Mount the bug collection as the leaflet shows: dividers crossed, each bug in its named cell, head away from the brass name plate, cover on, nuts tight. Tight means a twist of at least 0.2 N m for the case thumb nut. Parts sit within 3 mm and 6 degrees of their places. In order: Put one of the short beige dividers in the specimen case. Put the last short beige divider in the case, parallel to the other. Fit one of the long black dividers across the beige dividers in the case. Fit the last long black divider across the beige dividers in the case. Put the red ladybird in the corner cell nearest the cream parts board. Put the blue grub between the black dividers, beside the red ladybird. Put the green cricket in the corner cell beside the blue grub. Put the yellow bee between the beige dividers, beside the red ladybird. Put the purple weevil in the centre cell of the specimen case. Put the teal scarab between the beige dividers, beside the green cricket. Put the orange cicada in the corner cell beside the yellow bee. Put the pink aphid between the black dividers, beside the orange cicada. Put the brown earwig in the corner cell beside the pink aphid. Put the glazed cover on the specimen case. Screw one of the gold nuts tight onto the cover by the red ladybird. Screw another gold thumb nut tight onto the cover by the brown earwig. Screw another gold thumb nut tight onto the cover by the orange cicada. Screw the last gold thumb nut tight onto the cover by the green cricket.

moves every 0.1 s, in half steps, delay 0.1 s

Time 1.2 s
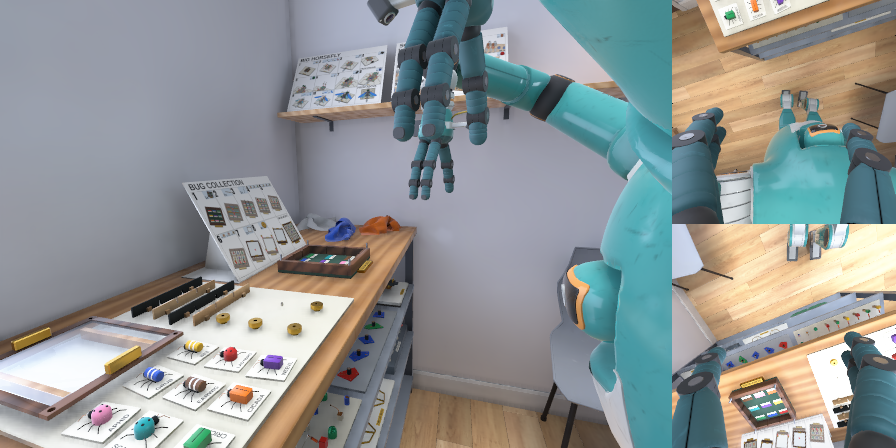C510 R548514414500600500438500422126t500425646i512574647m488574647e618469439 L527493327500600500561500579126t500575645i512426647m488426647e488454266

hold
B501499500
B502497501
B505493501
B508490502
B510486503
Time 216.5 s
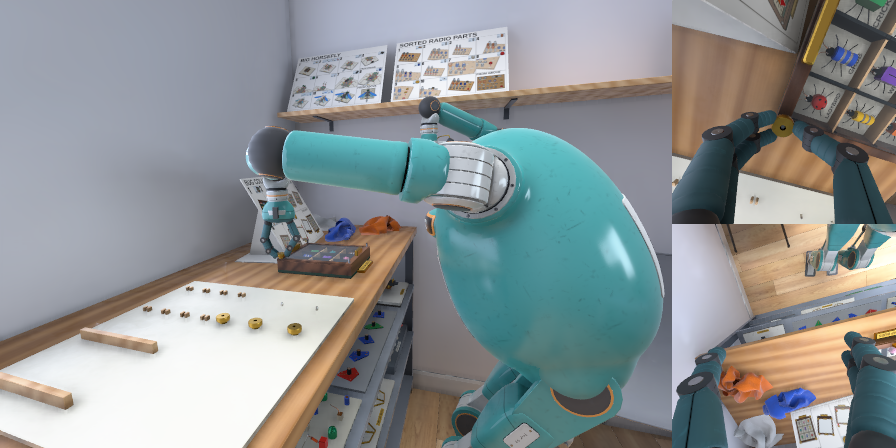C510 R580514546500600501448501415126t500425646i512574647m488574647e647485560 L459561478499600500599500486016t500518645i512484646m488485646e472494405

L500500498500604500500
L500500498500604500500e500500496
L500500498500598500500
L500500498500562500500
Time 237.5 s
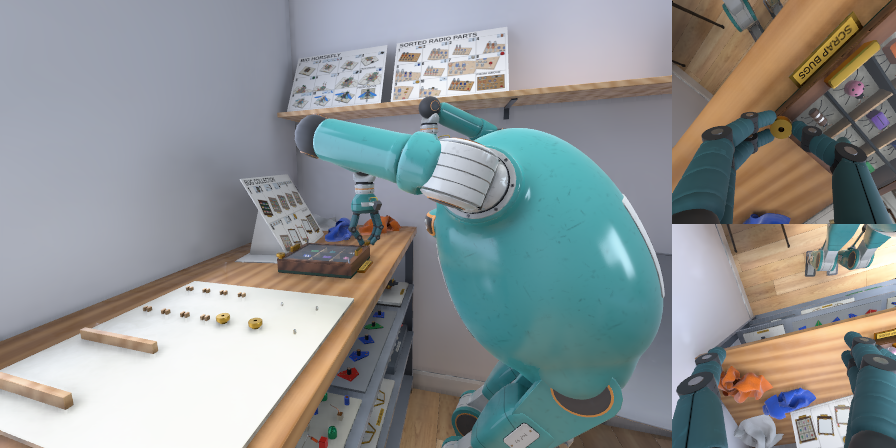C510 R580514546500600501448501414126t500425646i512574647m488574647e647485560 L521560505500600500405500470016t500516645i512484646m488482646e489485439

L498500502500604500500
L500500502500606500500
L500500502500606500500
L500500500502606500500
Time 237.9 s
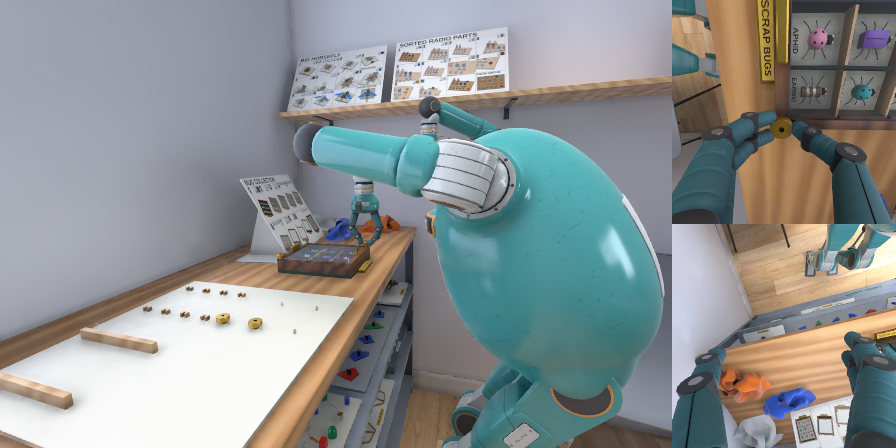C510 R580514546500600501448501414126t500425646i512574647m488574647e647485560 L521560505501600499407501537016t500516645i512484646m488482646e488489440

L502500500502606500500
L502500500500606502500i500511496m500512495e500506502
L502502498500606502500
L502500498500606500500
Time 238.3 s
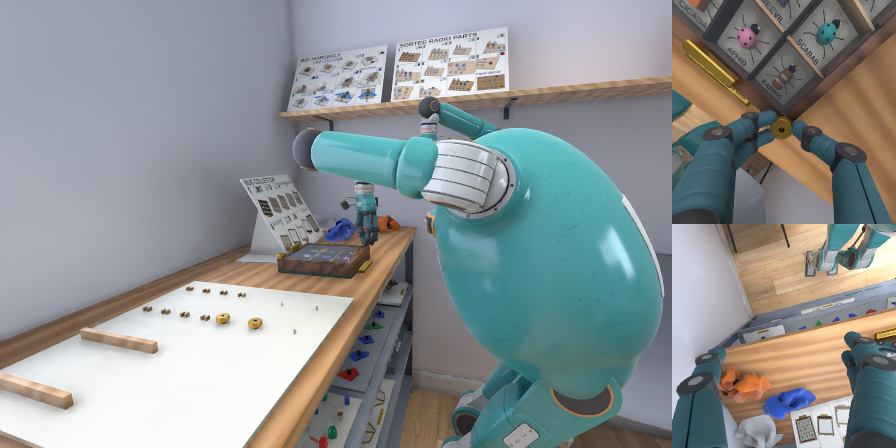C510 R580514546500600501448501415126t500425646i512574647m488574647e647485560 L521560506500600500471500596016t500516645i512484646m488483646e488492440

L502500498500606500500
L502500496500606500500
L502500496500606500500m500510497
L500502496500606502500
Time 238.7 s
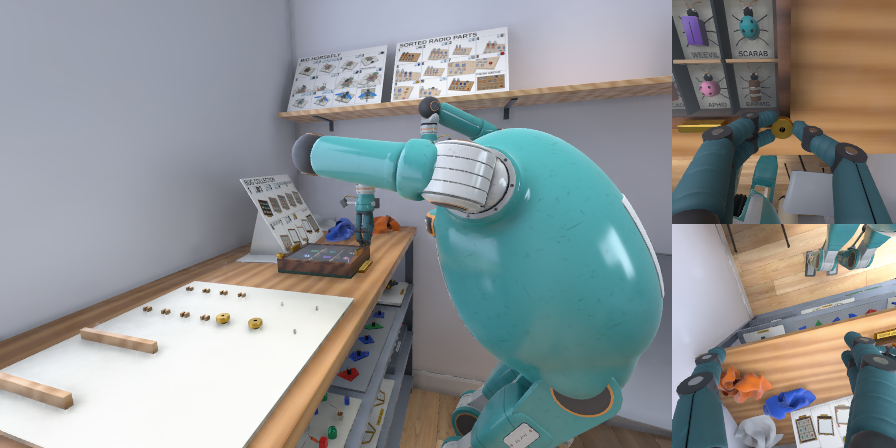C510 R580514546500600501448501415126t500425646i512574647m488574647e647485560 L522560506500600500548500588016t500517645i512484646m488483645e487494440

L500502496500604502500
L499500494500604500500e498502498
L499500494500606500500
L497502494500606502500
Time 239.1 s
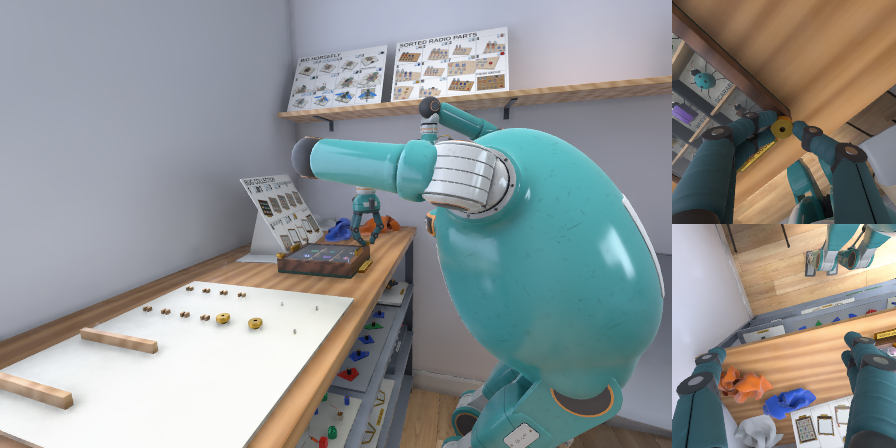C510 R580514546500600501448501415126t500425646i512574647m488574647e647485560 L522560506500600501596500528016t500517645i512484646m488484646e487496440

L497502494500606502500
L497502494498606500500
L495502494498606500500
L495502494500604500500
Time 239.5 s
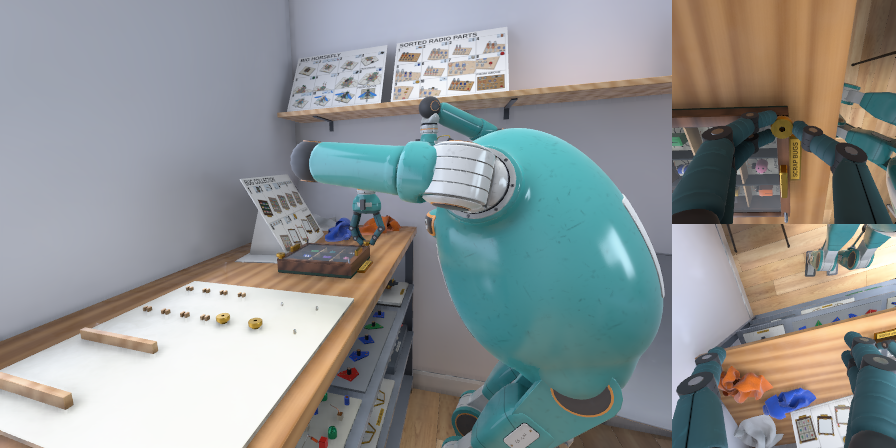C510 R580514546500600501448501415126t500425646i512574647m488574647e647485560 L522560505500600501587500451016t500517645i512484646m488484646e486498439

L496500496500604502500
L496502496500606502500
L494502497500606500500e498500496
L494502497500606500500
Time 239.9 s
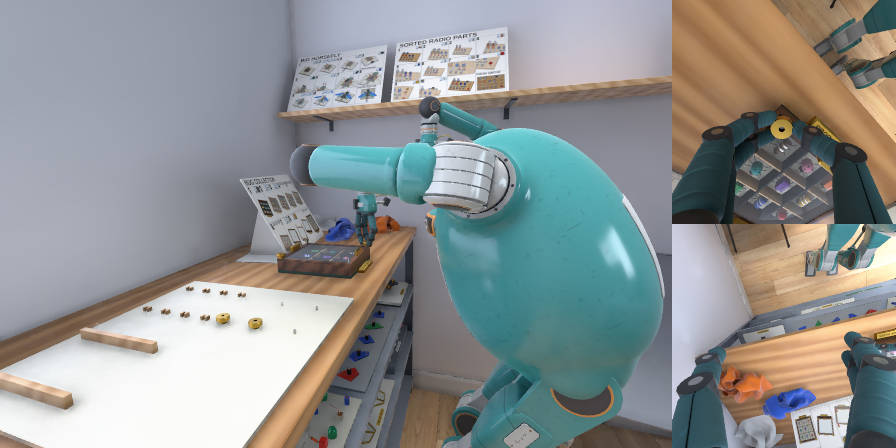C510 R580514546500600501448501414126t500425646i512574647m488574647e647485560 L522560505500600501526501403016t500516645i512484646m488483646e486500439

L494502499500598502500
L496502498500560502500
L496500498500522500500
hold
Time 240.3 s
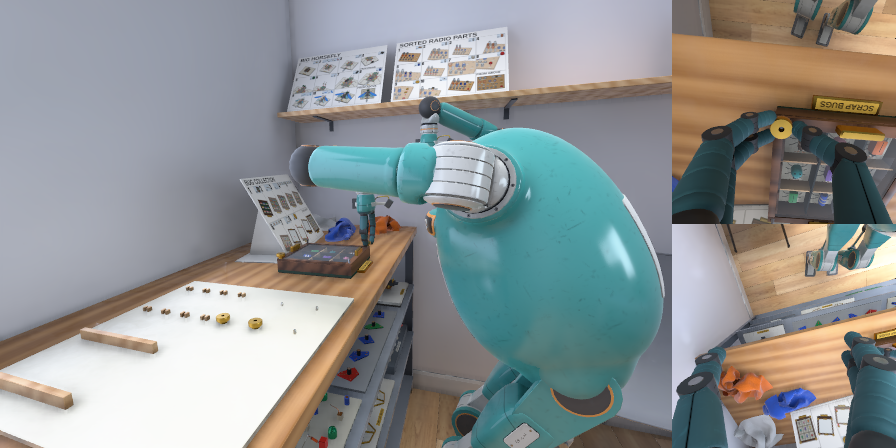C510 R580514546500600501448501414126t500425646i512574647m488574647e647485560 L522560505501600501469501405016t500516645i512484646m488483646e485500439

hold
L500500500500500500500
hold
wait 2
L498500500500496500500t500488495i500510497m500510496
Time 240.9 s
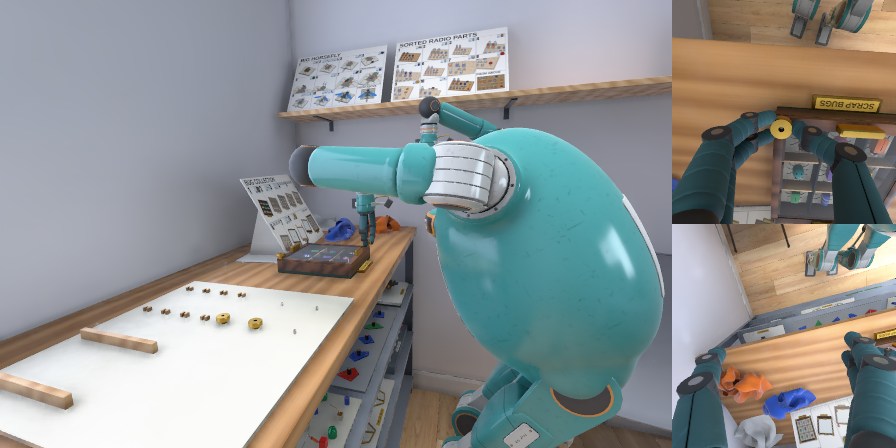C510 R580514546500600501448501414126t500425646i512574647m488574647e647485560 L522560505501600501468501405016t500516645i512483646m488483646e485501439

L496500500500492500500t500495498i500504499m500504499
L496500500500484500500t500501500i500499500m500499500
L498500500498472502500t500502500i500498500m500498500
L498500500498440500500t500503500i500497500m500497500
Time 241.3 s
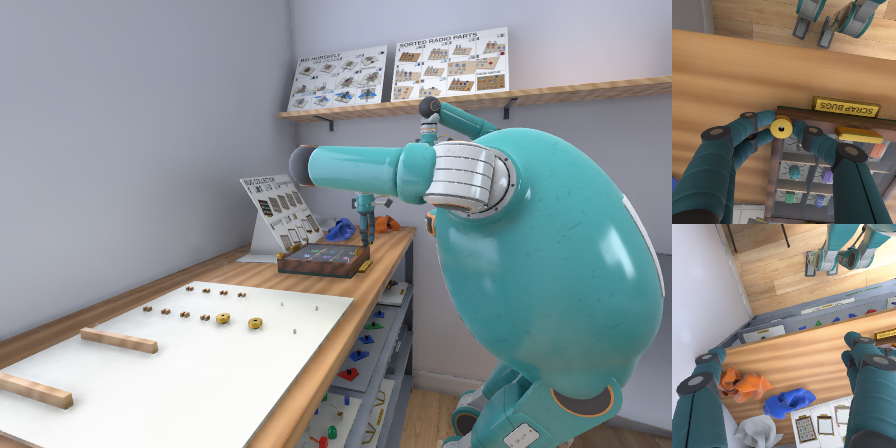C510 R580514546500600501448501415126t500425646i512574647m488574647e647485560 L521560505501600501477501403019t500517645i512482647m488481646e485500439

L500500500500410500500t500504500i500497500m500496500
L502500500500396500500i500497500m500497500
L502500500500394500500m500499500
L502500500500396500500t500502500
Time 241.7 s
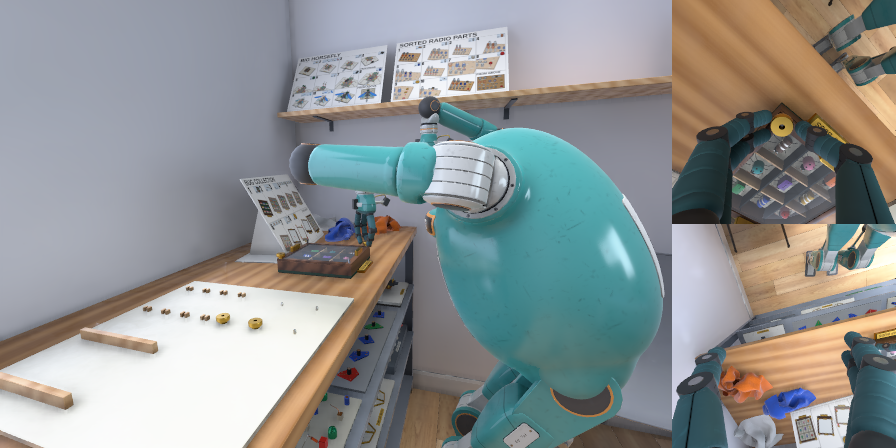C510 R580514546500600501448501414126t500425646i512574647m488574647e647485560 L521560505500600501542501409026t500521645i512478647m488478646e486499439

L502500502500396500500t500502500
L502500502500394498500
L502500502500394498500
L500500502500394500500
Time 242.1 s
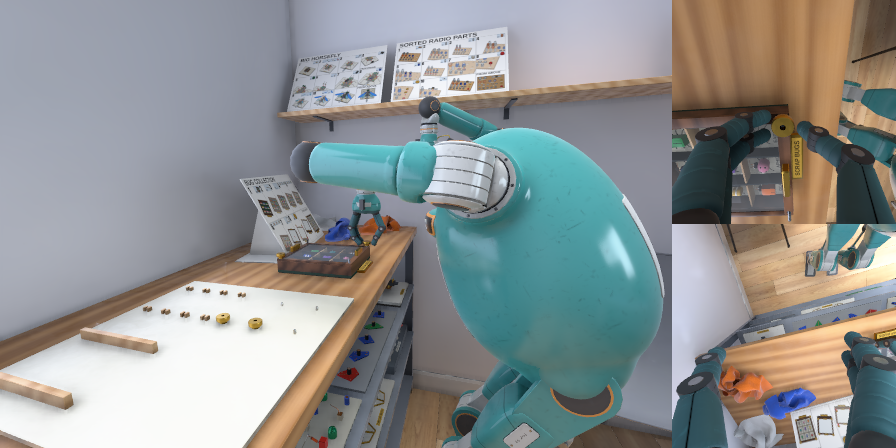C510 R580514546500600501448501414126t500425646i512574647m488574647e647485560 L522560505500600500594500466029t500523645i512478647m488478646e486498439

L500500502500396500500e504486504
L500500502500396500500
L498500502500394500500
L498500500500394500500
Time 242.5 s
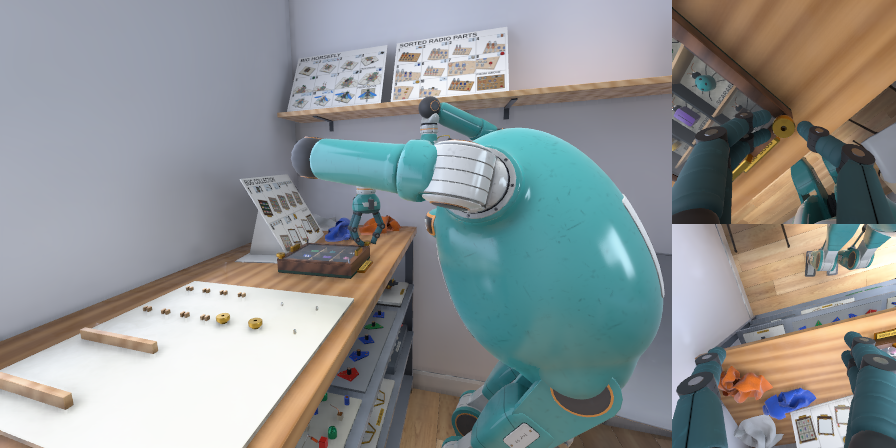C510 R580514546500600501448501415126t500425646i512574647m488574647e647485560 L522560505499600500590501543029t500523645i512478647m488478646e487496440

L498500500500394500500
L498500500500394500500
L498500502500396498500
L498500500500396498500
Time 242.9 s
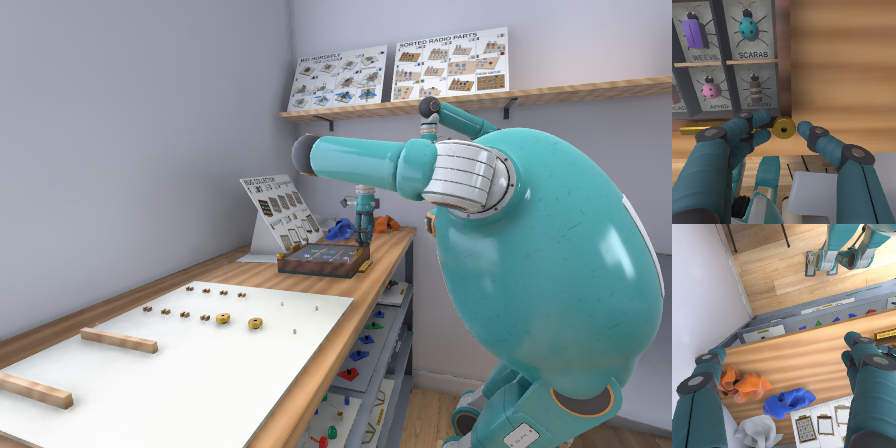C510 R580514546500600501448501414126t500425646i512574647m488574647e647485560 L521560505499600500542501591029t500523645i512478647m488478646e487495440

L498500500500394500500e504484502
L500500500498394500500
L500498500500396500500
L500500498500394500500
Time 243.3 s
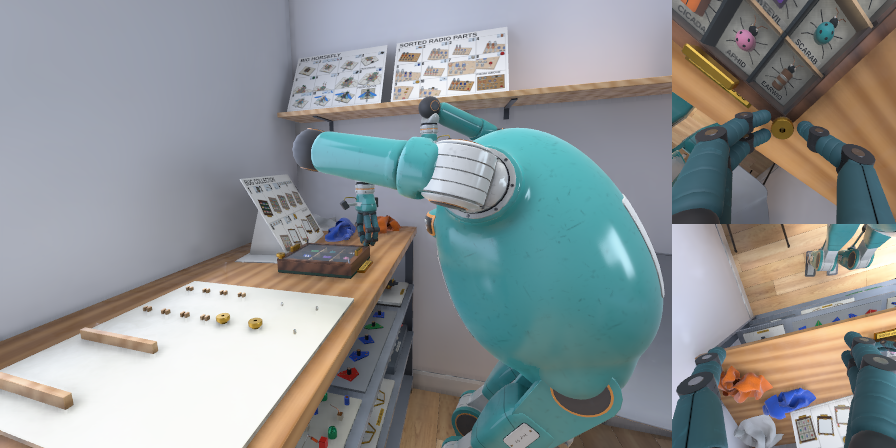C510 R580514546500600501448501415126t500425646i512574647m488574647e647485560 L521560506500600499456501590029t500523645i512478647m488478646e488492440

L498500498500394498500
L498500498500396498500
L498500498500394500500
L500500498500394500500
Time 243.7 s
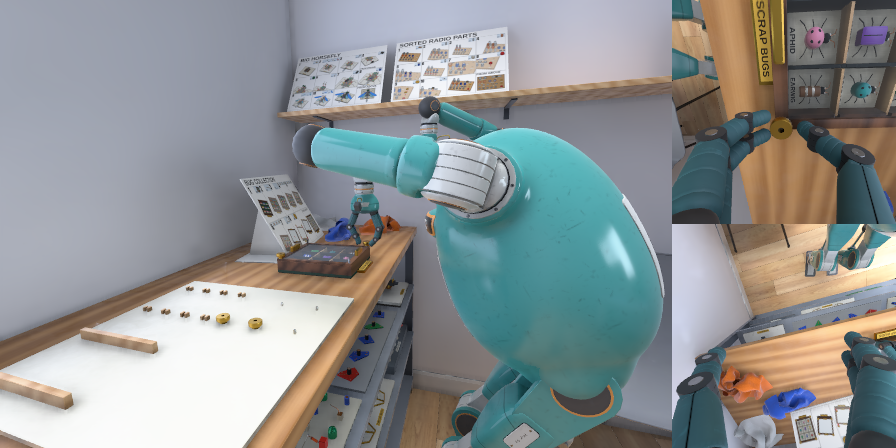C510 R580514546500600501448501414126t500425646i512574647m488574647e647485560 L521560505500600500405501531029t500523645i512478647m488478646e488490439

L502500498500396500500e506478499
L500500498500396498500
L500500500500402498500
L500500500500438500500
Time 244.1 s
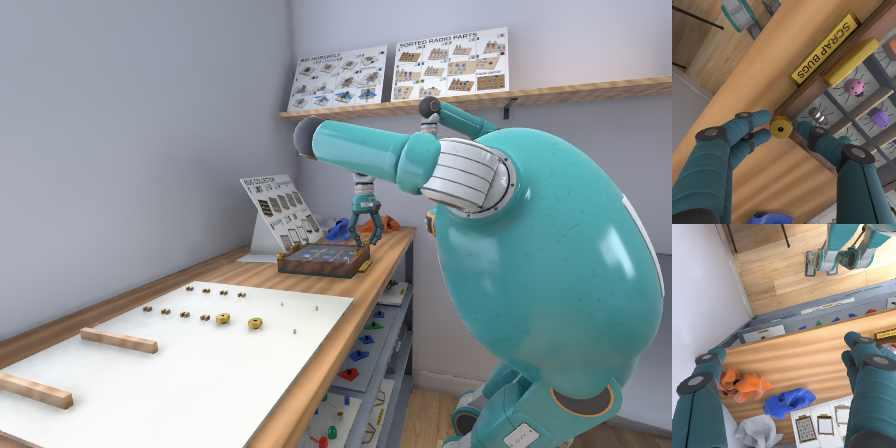C510 R580514546500600501448501415126t500425646i512574647m488574647e647485560 L521560505501600500411501455029t500523645i512478647m488478646e489486439

L500498500498478500500
hold
L500500500500500500500
hold
hold
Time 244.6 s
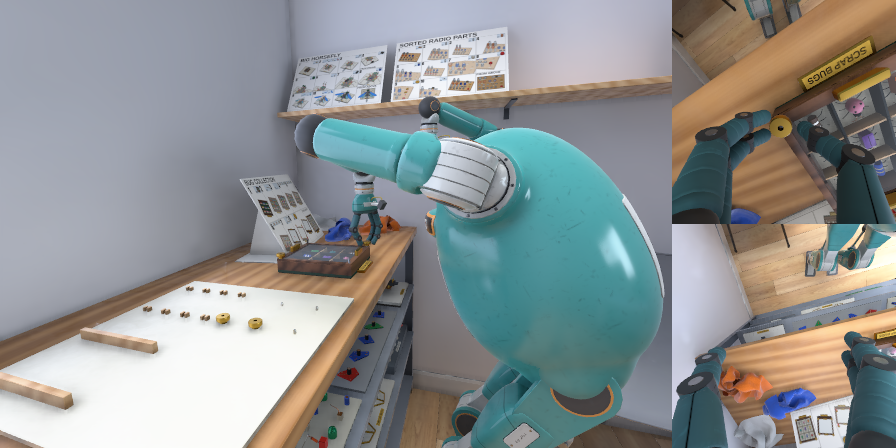C510 R580514546500600501448501414126t500425646i512574647m488574647e647485560 L521560505501600500421500439029t500523645i512478647m488478646e489484439

L502502500500502500500t500496500i500505499m500503500
L502502502500504500500t500495500i500506499m500504500
L502502502500506500500t500495500m500504500
L500500500500506500500t500495500i500505500m500504500
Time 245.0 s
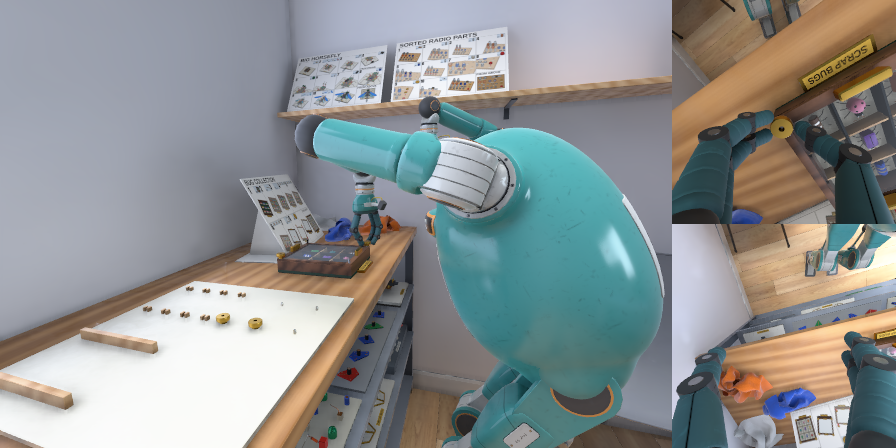C510 R580514546500600501448501414126t500425646i512574647m488574647e647485560 L521560505500600500419500441022t500520645i512481646m488481646e489485439

L500500500500514500500t500501500i500499500m500504500
L500500500500528500500t500499500i500501500m500499500
L498500500500560500500t500493498i500505499m500503499
L498500500500590500500t500488496i500509497m500506498
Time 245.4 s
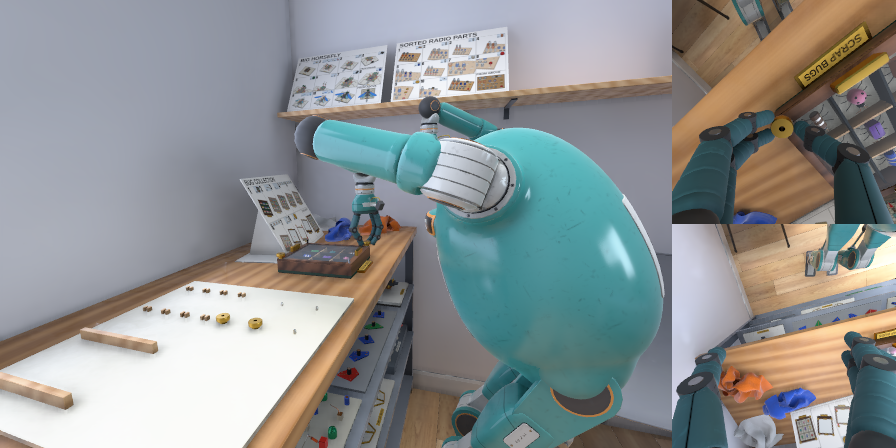C510 R580514546500600501448501414126t500425646i512574647m488574647e647485560 L521560505500600500410500456020t500519646i512481647m488482647e489485439

L500500502502602502500t500491497i500508498
L500500502502604502500t500491496i500508497m500508497
L502500502500606500500
L502500502500606500500
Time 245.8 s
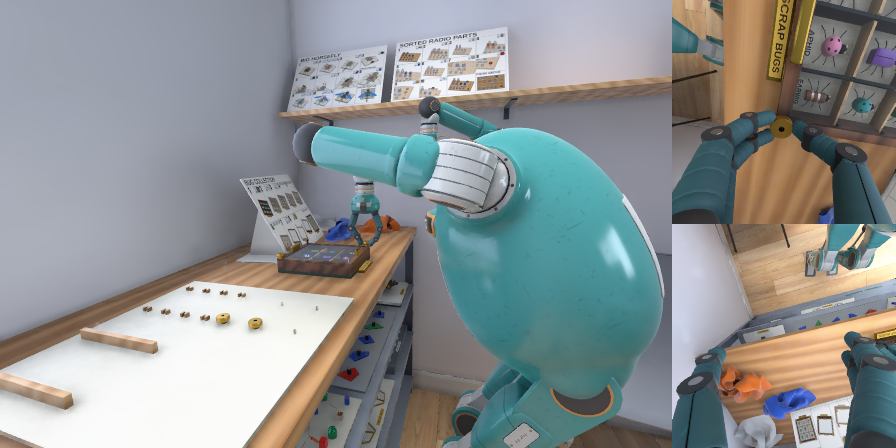C510 R580514546500600501448501414126t500425646i512574647m488574647e647485560 L521560506500600500404500530017t500517645i512483646m488482646e488489439

L502500500500604500500t500490496i500508497
L502500500500604502500t500488495i500509497m500509497e500506502
L502500500500606502500t500490496i500508498m500507498
L502500500500606500500t500488495i500509497m500508497
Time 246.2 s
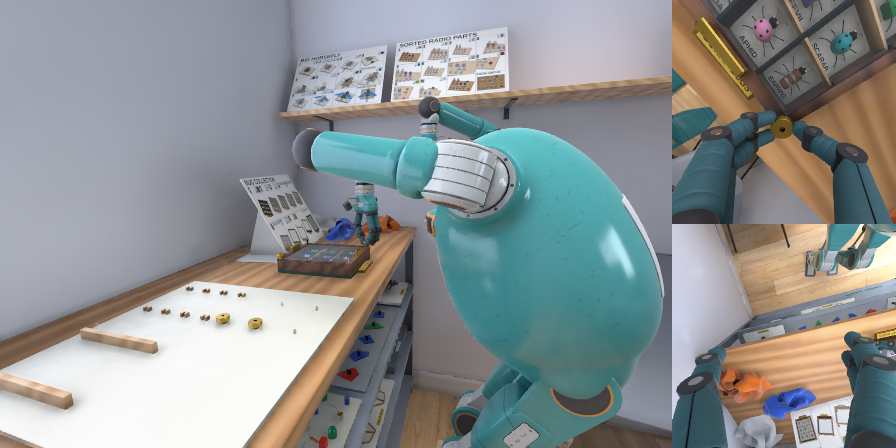C510 R580514546500600501448501415126t500425646i512574647m488574647e647485560 L521560506500600500454500589017t500517645i512483646m488483646e488492440

L500500500500606500500t500490496i500507497m500507498
L500500498500606500500t500488495i500509497m500508497
L502500498500604500500t500487495m500509497
L502500498500604500500t500486494i500510496
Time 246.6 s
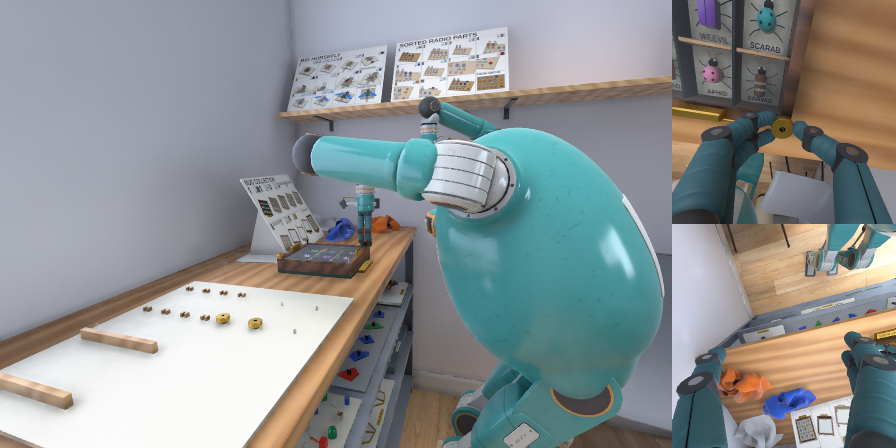C510 R580514546500600501448501415126t500425646i512574647m488574647e647485560 L522560506500600499531501595017t500517645i512484646m488483646e487494440

L500500498502606500500m500510497
L500500498502606500500e498502498
L500500498500604502500
L500500498500606502500
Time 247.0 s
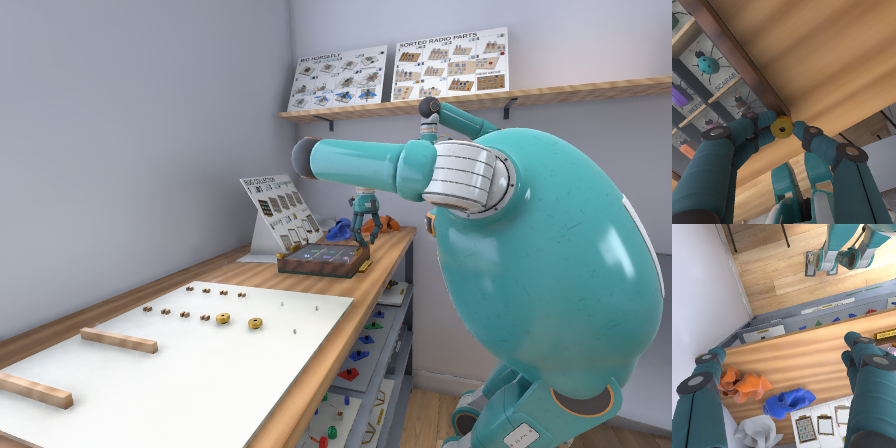C510 R580514546500600501448501414126t500425646i512574647m488574647e647485560 L522560506500600500589500545016t500517645i512484646m488484646e487496440

L500500498500606500500
L498500498500604500500t500487495i500509497m500508497
L498500498500604500500t500486495i500510497m500509497
L498500498500606500500
